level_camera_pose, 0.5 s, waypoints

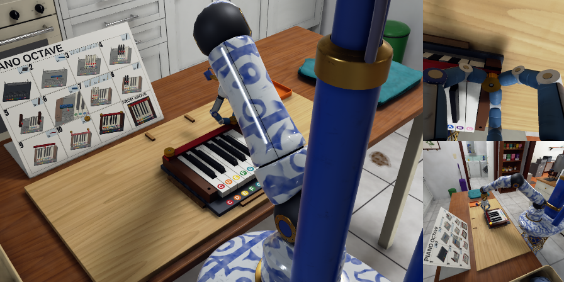R 49 698 1037, -1 100 0, 93 1 36, 18, tips 0 -19 132, 12 9 131, -13 11 131. Base. Camera 765, -1 59 81, 100 2 0
R512674509499600500593501536018t500500500i500500500m500500500 B500500500

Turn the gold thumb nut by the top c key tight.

R512674509499600500594501535024t500496500i502501501m497502501
